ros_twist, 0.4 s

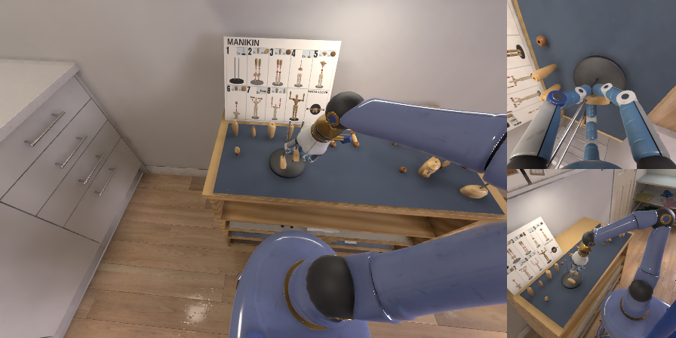R 436 44 88, 34 17 -93, -88 40 -25, 15, tips 0 -9 147, 9 5 147, -24 14 147. Base. Camera 12 157 583, 57 5 -82, 9 -100 0

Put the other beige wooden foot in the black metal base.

twist: {linear: {x: 0.002, y: 0.001, z: -0.086}, angular: {x: 0.00, y: 0.00, z: 0.00}}
gripper: {position: 0.013}
thumb: {thumb_x: 0.000, thumb_y: 0.000, thumb_z: 0.000}
index: {index_x: 0.000, index_y: 0.000, index_z: 0.000}
middle: {middle_x: 0.000, middle_y: 0.000, middle_z: 0.000}
cmd_vel: {linear: {x: 0.000, y: 0.000}, angular: {z: 0.000}}
